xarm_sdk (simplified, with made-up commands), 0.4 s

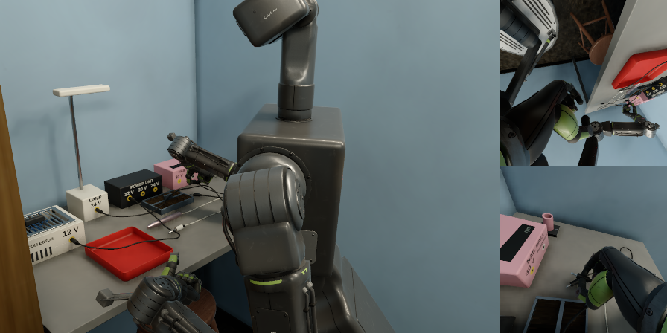R 402 -618 52, 26 -24 -93, -70 -71 -1, 1, tips 19 34 107, 19 54 108, 6 45 63, -10 43 55, -22 42 51. L 260 -32 98, 11 -97 19, 12 21 97, 14, tips 17 -27 106, 17 -67 107, 7 -44 74, -10 -41 66, -22 -39 59. Base. Camera -28 733 624, 16 -93 -33, -98 -18 2
right.set_servo_cartesian([402.0, -617.8, 51.8, -179.5, -20.8, -44.7])
right.set_gripper_position(6)
right.move_thumb(18.7, 33.6, 106.8)
right.move_index(18.7, 53.8, 108.5)
right.move_middle(6.5, 44.7, 62.5)
right.move_ring(-10.4, 42.8, 55.4)
right.move_little(-22.2, 42.2, 50.7)
left.set_servo_cartesian([260.1, -32.1, 98.1, 78.8, 8.0, 5.0])
left.set_gripper_position(125)
left.move_thumb(17.0, -26.6, 106.2)
left.move_index(17.4, -67.4, 107.5)
left.move_middle(6.7, -44.0, 73.6)
left.move_ring(-9.7, -40.6, 65.8)
left.move_little(-21.7, -39.2, 59.0)
base.move(0.0, 0.0, 0.0)

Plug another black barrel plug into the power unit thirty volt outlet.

right.set_servo_cartesian([429.9, -542.8, 72.7, -179.8, -18.6, -40.0])
right.set_gripper_position(0)
right.move_thumb(19.8, 47.6, 97.8)
right.move_index(22.7, 36.8, 96.5)
right.move_middle(6.5, 44.6, 62.7)
right.move_ring(-10.6, 42.6, 55.5)
right.move_little(-21.4, 41.4, 50.8)
left.set_servo_cartesian([260.3, -32.1, 98.1, 78.8, 7.9, 5.0])
left.set_gripper_position(128)
left.move_thumb(17.3, -26.0, 106.3)
left.move_index(17.4, -67.5, 107.4)
left.move_middle(6.7, -44.0, 73.3)
left.move_ring(-9.8, -40.8, 65.3)
left.move_little(-21.4, -39.3, 58.6)
base.move(-0.1, 0.0, 0.0)
